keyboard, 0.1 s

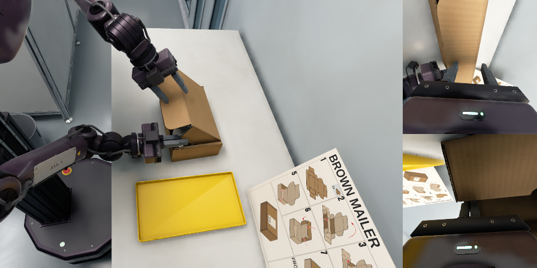R 49 636 390, 98 0 19, -19 -5 98, 2. L 9 536 482, 60 80 -8, 79 -57 20, 54. Base. Camera 1589, 13 83 54, 99 -16 0

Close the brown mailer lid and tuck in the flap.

R> x1 L> d6 f7 w1 i2 q1 j1
